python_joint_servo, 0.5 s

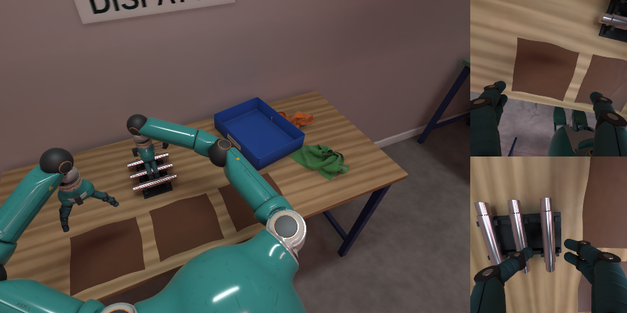R joints 118 28 -68 50 90 -100 -123, 617 -24 116, 0 -1 -100, -99 16 -1, 48, tips 0 -33 145, 12 32 146, -12 32 146. L joints 110 71 -50 104 -72 113 -26, 459 216 214, 0 0 -100, 0 -100 0, 126, tips 0 75 145, 12 -74 147, -12 -74 147. Torso joints 410. Base. Camera -181 104 977, 58 -37 -72, -53 -85 1
right.servo_j([2.058, 0.492, -1.180, 0.878, 1.567, -1.750, -2.142])
right.gripper.move(0.048)
right.move_thumb(0.000, -0.033, 0.145)
right.move_index(0.012, 0.032, 0.146)
right.move_middle(-0.012, 0.032, 0.146)
left.servo_j([1.913, 1.247, -0.879, 1.822, -1.261, 1.966, -0.461])
left.gripper.move(0.126)
left.move_thumb(0.000, 0.075, 0.145)
left.move_index(0.012, -0.074, 0.147)
left.move_middle(-0.012, -0.074, 0.147)
torso.move(0.410)
base.move(0.000, 0.000, 0.000)

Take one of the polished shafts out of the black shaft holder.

right.servo_j([2.009, 0.478, -1.186, 0.896, 1.540, -1.707, -2.128])
right.gripper.move(0.045)
right.move_thumb(0.000, -0.032, 0.145)
right.move_index(0.012, 0.031, 0.146)
right.move_middle(-0.012, 0.031, 0.146)
